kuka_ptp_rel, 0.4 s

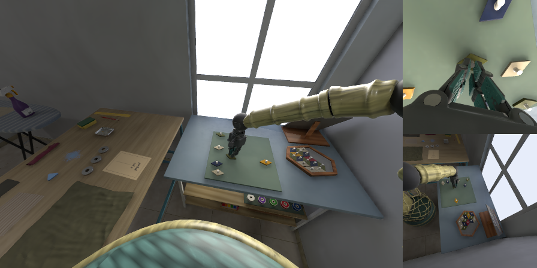R joints 114 8 50 99 113 52 -77, 689 102 41, 0 1 -100, 48 88 0, 9. Torso joints 614. Camera 125 37 669, 67 33 -67, 45 -89 0

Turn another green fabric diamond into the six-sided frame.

PTP_REL {A1 0.65, A2 0.37, A3 0.54, A4 0.25, A5 0.46, A6 0.69, A7 -0.21}
GRIP(0.1)
